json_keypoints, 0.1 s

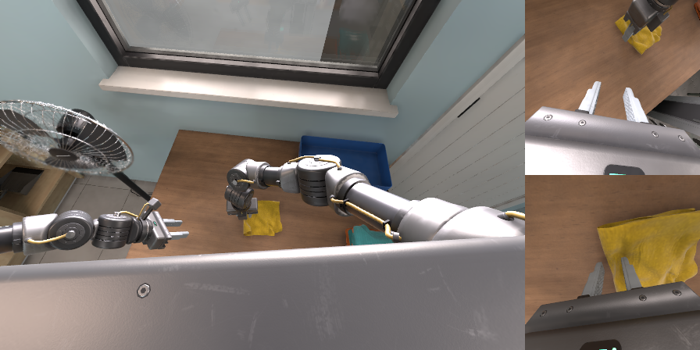R 388 54 23, 0 0 -100, 0 -100 0, 32. L 311 259 146, 21 -52 -83, -80 -58 16, 41. Base. Camera 115 -3 854, 48 -3 -88, -6 -100 0
{"right": {"points": [388.6, 54.7, 142.9, 388.4, 79.9, 22.8, 388.3, 28.3, 23.1]}, "left": {"points": [286.1, 320.9, 245.2, 286.1, 241.0, 150.6, 335.4, 276.4, 140.7]}, "base": [0.0, 0.0, 0.000]}

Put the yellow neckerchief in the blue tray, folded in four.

{"right": {"points": [389.7, 54.8, 154.5, 389.5, 80.0, 34.3, 389.4, 28.5, 34.6]}, "left": {"points": [285.8, 321.2, 245.1, 285.9, 241.3, 150.4, 335.2, 276.7, 140.5]}}
